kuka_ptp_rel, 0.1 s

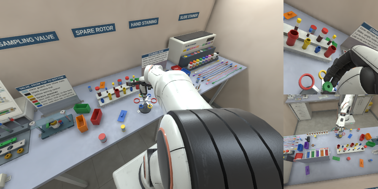R joints 29 -17 134 1 30 -20, 468 -186 156, 0 0 -100, 92 -39 0, 19, tips 21 46 176, 33 87 178, 9 85 178, -14 61 79, -31 60 73. Torso joints 433. Base. Head -32 45. Camera 10 113 702, 60 -37 -70, -52 -85 0

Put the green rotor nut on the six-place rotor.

PTP_REL {A1 0.72, A2 0.09, A3 -0.06, A4 1.57, A5 0.27, A6 -3.05}
GRIP(4.1)
